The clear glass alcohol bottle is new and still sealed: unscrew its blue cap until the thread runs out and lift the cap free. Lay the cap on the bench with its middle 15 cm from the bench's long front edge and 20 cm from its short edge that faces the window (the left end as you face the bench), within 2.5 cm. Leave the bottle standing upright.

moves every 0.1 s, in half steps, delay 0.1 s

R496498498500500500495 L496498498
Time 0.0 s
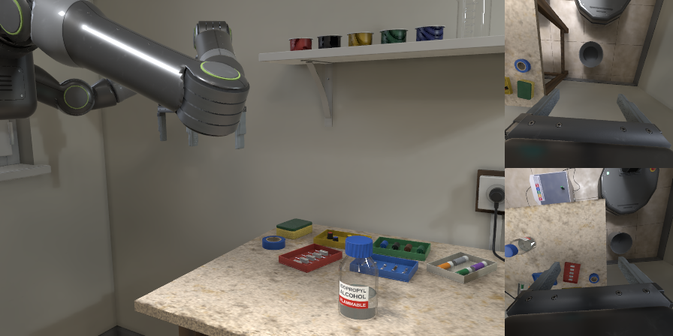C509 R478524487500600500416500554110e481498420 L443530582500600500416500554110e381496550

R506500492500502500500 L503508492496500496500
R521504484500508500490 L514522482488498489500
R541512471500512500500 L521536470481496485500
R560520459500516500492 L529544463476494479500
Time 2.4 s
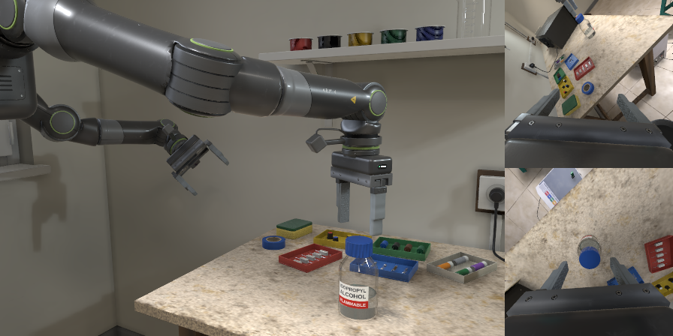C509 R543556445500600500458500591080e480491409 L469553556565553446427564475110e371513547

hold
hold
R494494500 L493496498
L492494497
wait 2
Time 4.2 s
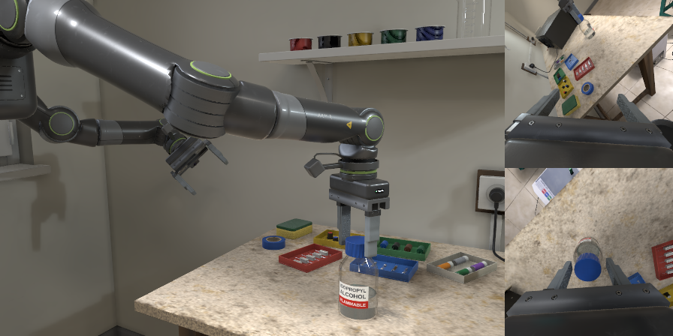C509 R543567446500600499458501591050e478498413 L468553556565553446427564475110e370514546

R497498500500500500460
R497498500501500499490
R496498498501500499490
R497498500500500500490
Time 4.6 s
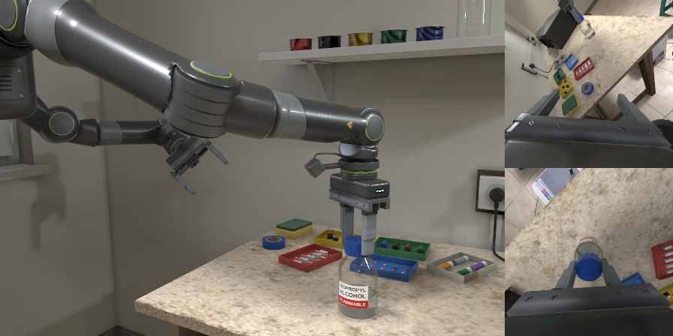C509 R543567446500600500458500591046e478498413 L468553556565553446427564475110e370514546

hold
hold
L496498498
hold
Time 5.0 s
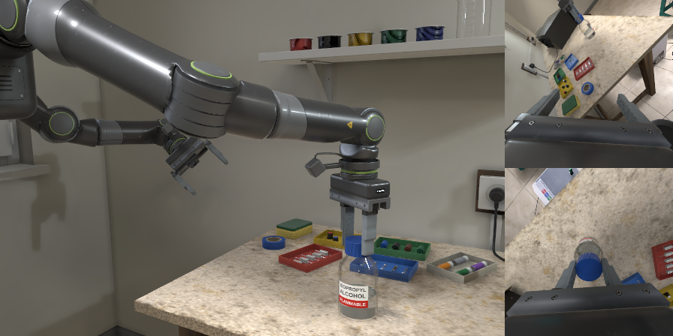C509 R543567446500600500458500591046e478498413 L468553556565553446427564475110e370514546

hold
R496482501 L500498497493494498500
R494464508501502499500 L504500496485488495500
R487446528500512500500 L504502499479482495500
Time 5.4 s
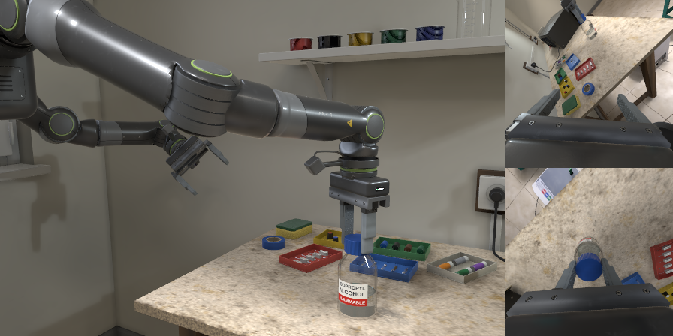C509 R542562448500600500460500592046e479496412 L470553556570548447431563466110e370515546

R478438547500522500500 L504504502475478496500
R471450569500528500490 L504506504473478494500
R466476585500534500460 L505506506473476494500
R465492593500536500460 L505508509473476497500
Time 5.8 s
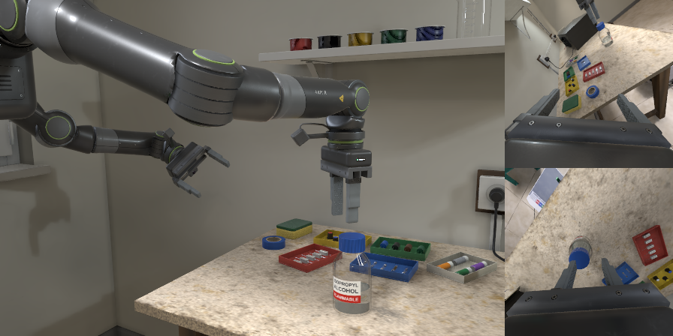C509 R537554462500600500478500598036e480496415 L471555557579536451439557445110e368517545

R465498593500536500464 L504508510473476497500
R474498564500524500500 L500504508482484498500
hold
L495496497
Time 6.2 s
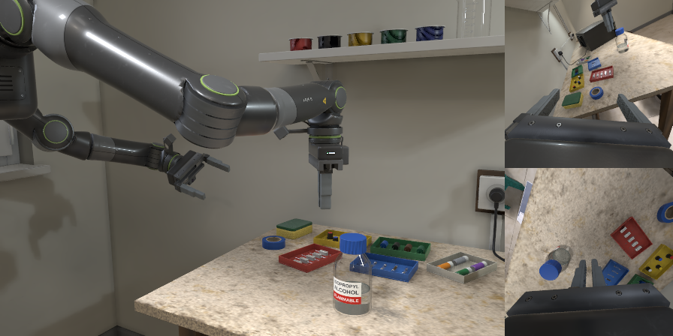C509 R533554476500600499496501600000e480502424 L472557559585529456447550431110e366519544

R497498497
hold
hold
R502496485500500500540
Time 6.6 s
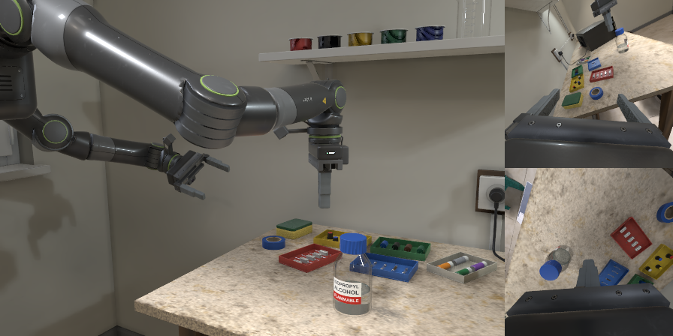C509 R533554475500600499496501600000e480503424 L472557558585529456447550431110e366519544

R509496465500500500540
R518496439500500500540
R524498422500500500540
R526502418500500500540
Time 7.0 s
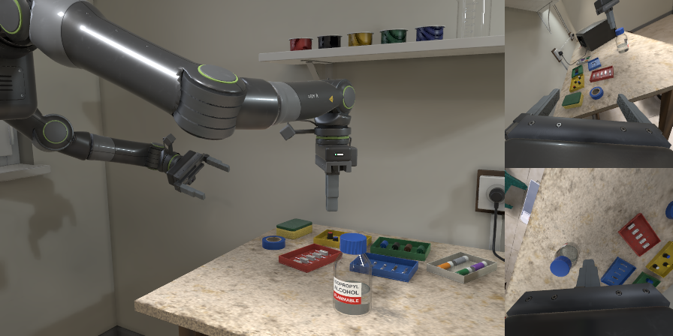C509 R537554463500600499496501600011e480497416 L472557558585529456447550431110e366519544

R522504426501500499540
R514504447500500497540
R508504466499500499540
R502502485
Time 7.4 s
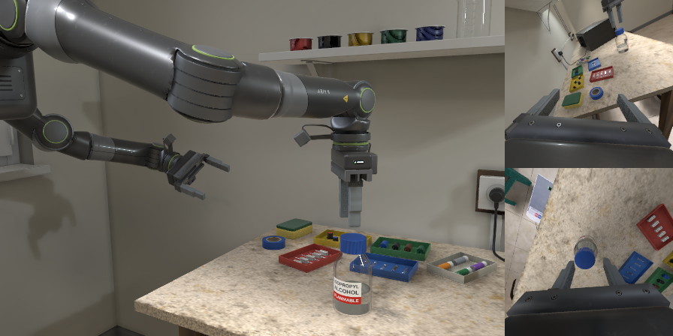C509 R541556451500600500496500600068e480492411 L472557558585529456447550431110e366519544

hold
hold
hold
R497510497
R499526496500500500484
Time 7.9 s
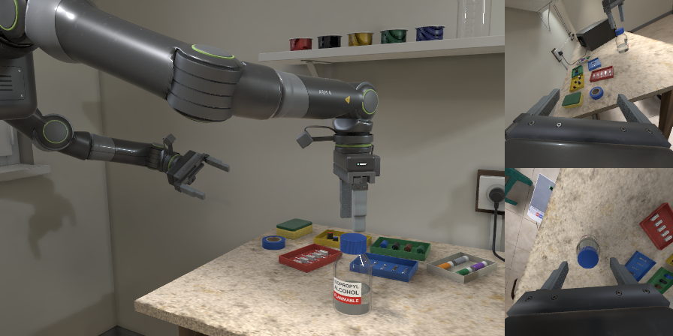C509 R541556451500600499496501600079e480493411 L472557559585529456447550431110e366519544

R497538497
R497540497
R496532498
R497518500
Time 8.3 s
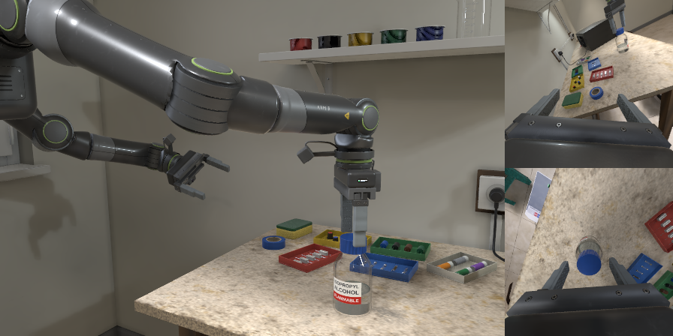C509 R542565450500600499496501600064e478499414 L472557558585529456447550431110e366519544

R497508500
hold
hold
R496496498500500500460
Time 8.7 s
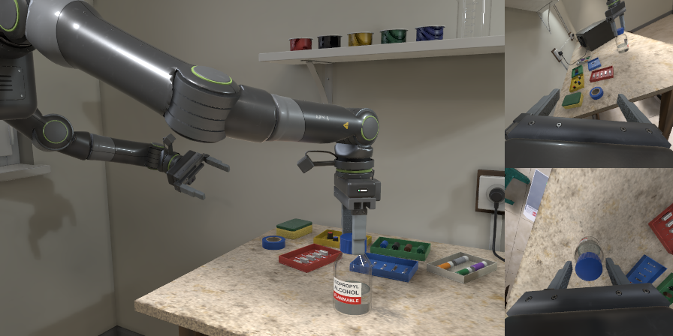C509 R542567450500600499496501600063e478500415 L472557558585529456447550431110e366519544

R496496498500500500460
R497496497500500500460
hold
R497496500500500500460
R497498500500500500460
R497498500501500499490
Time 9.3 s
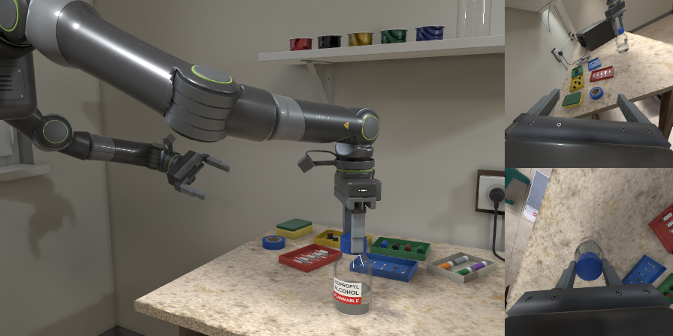C509 R542567450499600499496501600046e478499415 L472557558585529456447550431110e366519544

R497498500501500499490
R497498500500500500490
hold
hold
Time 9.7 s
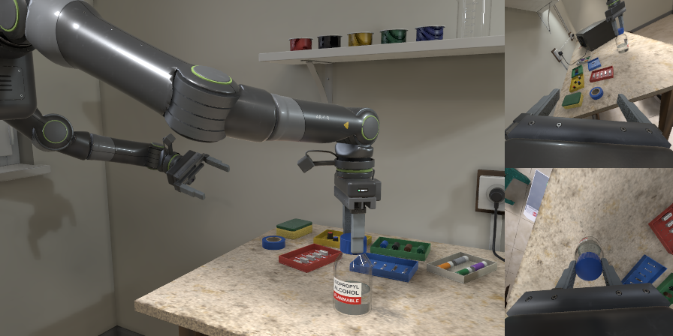C509 R542567450499600499496501600046e478500415 L472557558585529456447550431110e366519544

hold
hold
hold
R494478503 L496500501494494500500
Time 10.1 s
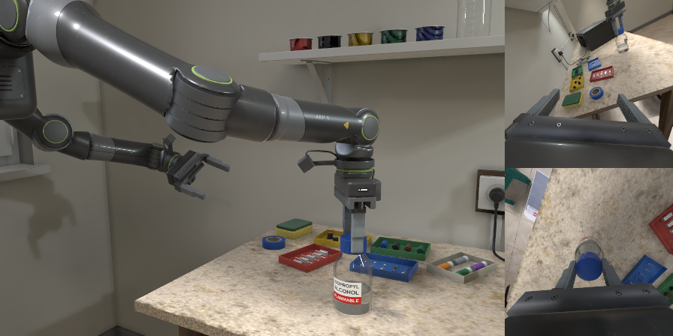C509 R542567450500600499496501600046e478500415 L472557558585529456447550431110e366519544

R492458512501502499500 L497504505486488499500
R484442536500510497500 L497508511480484499500
R474440564500520500500 L495510515479480500500
R467454586500528500500 L493512517477478499500
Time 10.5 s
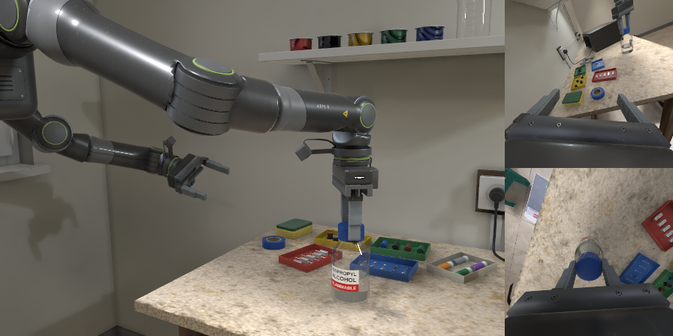C509 R540559456500600499501501600046e480496414 L473559560589524461454542422110e365520544

R462476598500532500500 L493514517477478499500
R460492603500532500500 L492518518477478502500
R460496605503532500500 L492518518477478502500
R459496604503534500500 L489520518477478502500
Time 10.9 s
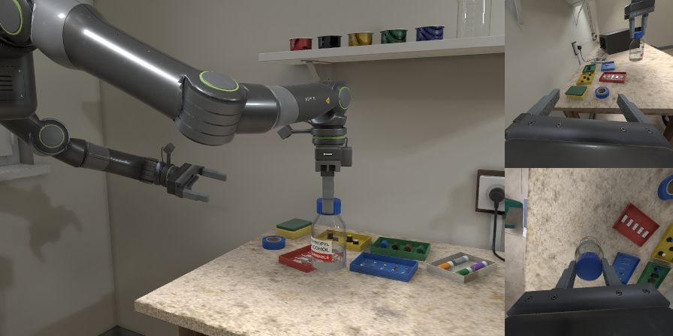C509 R532555478500600499525501597046e480505428 L472563565594519473469526409110e364522543

R460494603501534499500 L485522519477478502500
R459494604500534500500 L485522519477478502500
R459496604501532501500 L483522518479480503500
R460496603503532500500 L484520515481484503500
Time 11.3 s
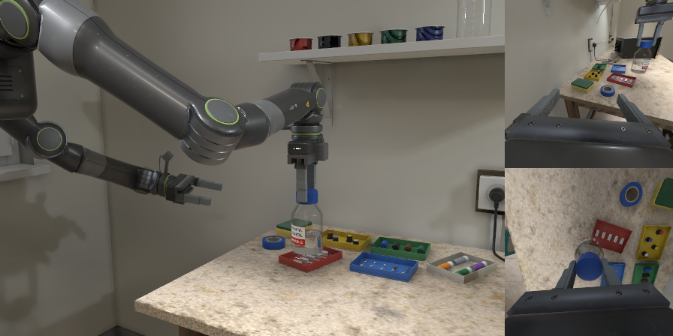C509 R523555504499600499552501586046e477514448 L470569570598517487486507401110e362524542

R460496603501534499500 L485516511486486502500
R460494603500534500500 L491506505493492501500
R459494601500532500500 L493498498
R458494602501532499500 L495494497500500500500
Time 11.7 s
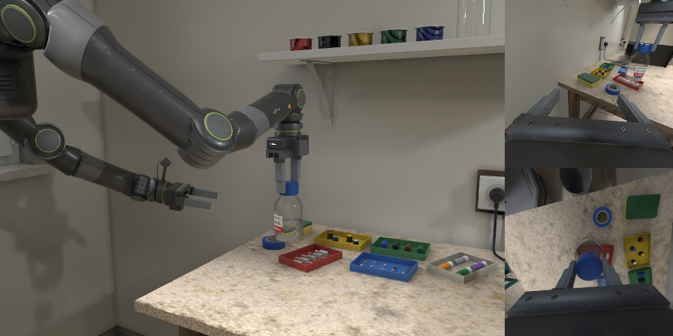C509 R516555524499600499570501572046e472517470 L469572572598517492492500400110e362524542

R455496602501534499500
R451494598500534500500
R444494593500532500500
R434494588501532499500
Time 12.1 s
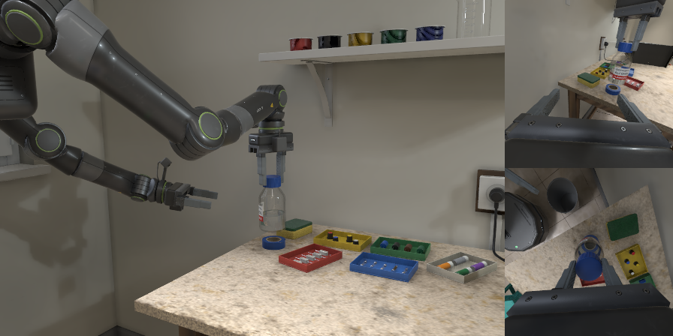C509 R506555546499600499586501551046e464515490 L469572572598517492492500400110e362524542

R427494584501534499500
R419494575503534500500
R410496564501534501500
R401496548500534500500
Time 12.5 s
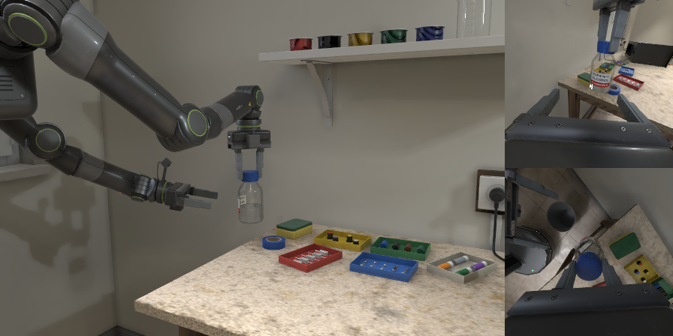C509 R490555564499600500596500528046e453514502 L469572572598517492492500400110e362524542

R396494537500532500500
R404496522500532500500
R417496510500534500500 L495494497500500500482
R442496504500530500500 L495494497
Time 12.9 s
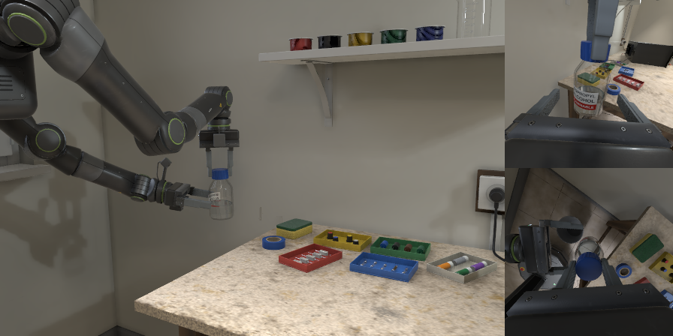C509 R469555572500600500600500502046e440519506 L469572572598517492492500400110e362524542

R463496501501524501500
R480496499
R493496498500504500500
hold
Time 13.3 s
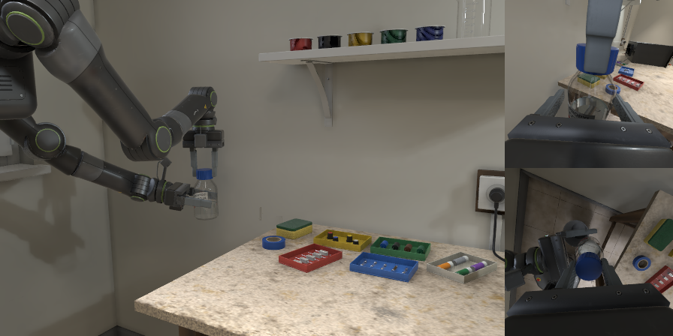C509 R462554572499600501599501488046e436521507 L469572572598517492492500400092e362524542

hold
hold
hold
hold
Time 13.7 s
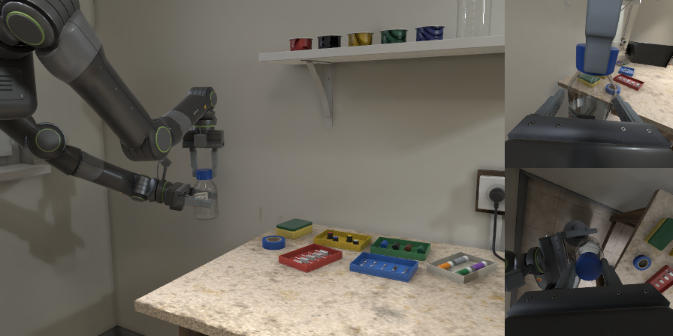C509 R462555572499600501599501487046e436521507 L469572572598517492492500400092e362524542

hold
R499496499 L493492495
hold
L495492497
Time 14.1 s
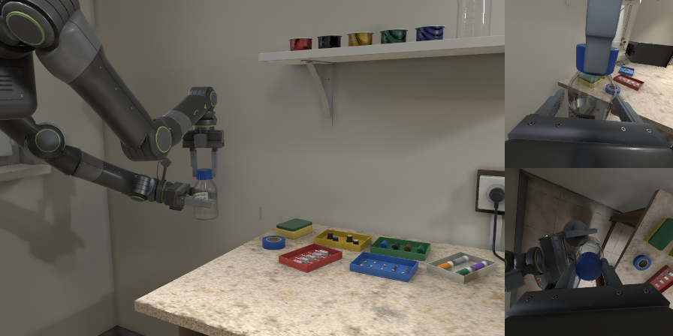C509 R463555572499600501599501488046e436521507 L468572572598517492492500400092e361525541

hold
hold
L495494497500500500460
L495494497500500500460
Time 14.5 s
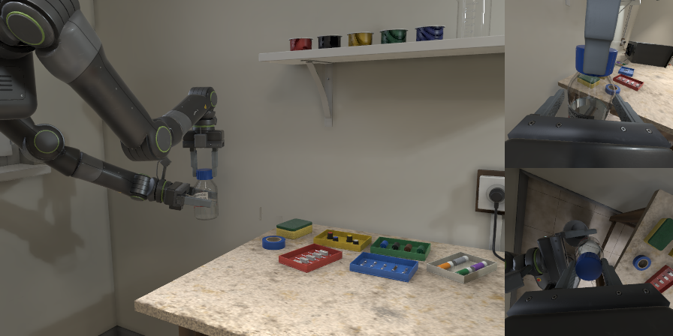C509 R463555572499600501599501488046e436521507 L469572572598517492492500400092e361525541

L495494497500500500460
hold
L495496497500500500460
L495496497500500500460
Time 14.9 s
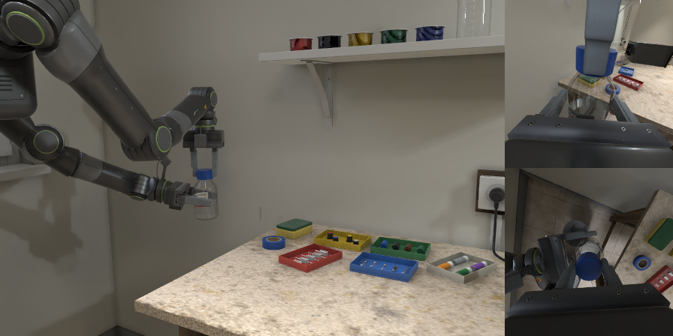C509 R463555572499600501599501488046e436521507 L469572572598518492492500400069e361525541

R497496497497500500500 L493494498500500500490
L493494498500500500490
R497496497499498499500 L496494498501500499490
R497496497499482499500
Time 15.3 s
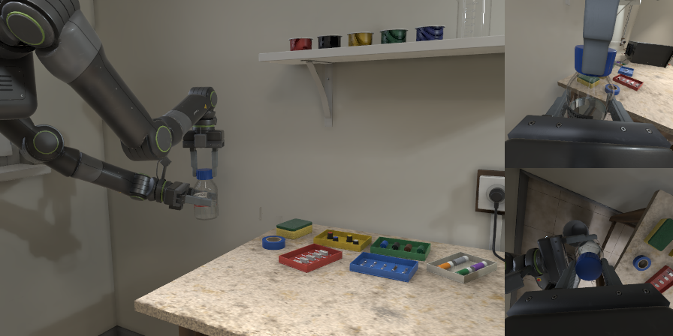C509 R462555573499600501599501488046e436521507 L468572572598518492492499400068e361525541

R497496497497464500500
R496496496497440500500
R496494496497420500500
R496494496497404500500
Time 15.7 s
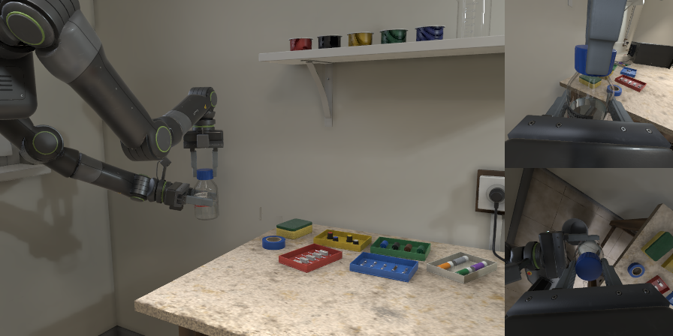C509 R463555573500600501598500517046e436521507 L469572572598517495495500400068e361526540

R496494496497394500500 L492494497
R497496497497394500500 L493494498500502500500
R497496497500396500500
R497494497500394500500
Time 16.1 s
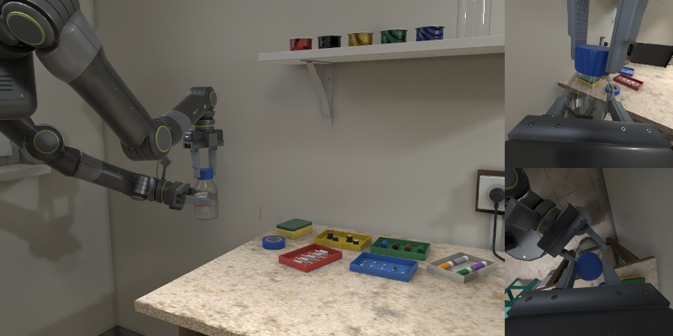C509 R462555572500600500558500582046e436521507 L469572572598517492492500400068e361525541

R497494497499394499500
R499496499499396499500
R499496499500396500500
R499494499500394500500
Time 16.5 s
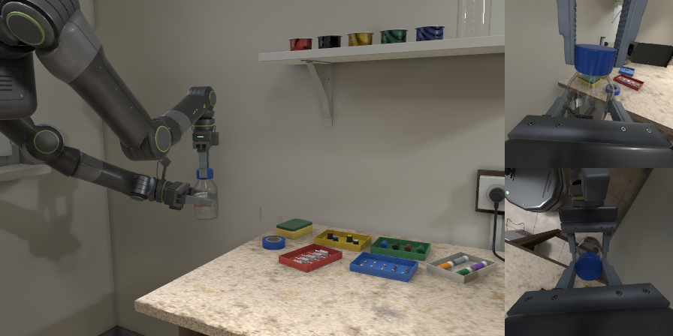C509 R462554572500600499482501598046e436521507 L469572572598518492492500400068e361525541

R497494497500394500500
R497494497500394500500 L493494495
R496496498500394500500
R497494500499396501500
